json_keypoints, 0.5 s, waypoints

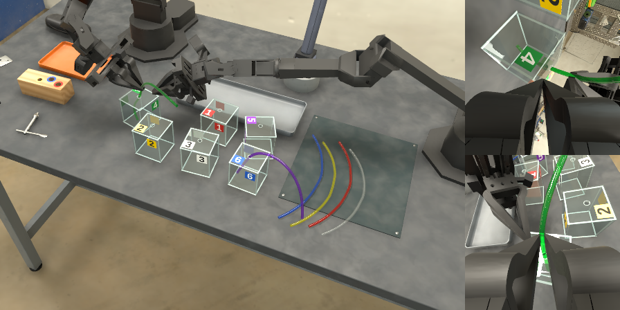R 366 -279 116, -17 68 -71, 99 10 -14, 4. L 329 -257 90, 43 -83 -37, 48 -14 86, 0. Camera 1035 320 826, -61 -31 -73, -49 87 3
{"right": {"points": [386.3, -360.2, 201.5, 353.8, -280.0, 117.5, 377.9, -277.5, 114.1]}, "left": {"points": [278.3, -157.7, 134.2, 334.3, -258.1, 98.3, 324.6, -255.3, 81.0]}}

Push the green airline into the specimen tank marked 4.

{"right": {"points": [386.2, -360.4, 201.3, 355.2, -280.0, 117.1, 376.4, -277.8, 114.2]}, "left": {"points": [278.1, -157.5, 134.2, 334.2, -257.9, 98.4, 324.4, -255.1, 80.9]}}
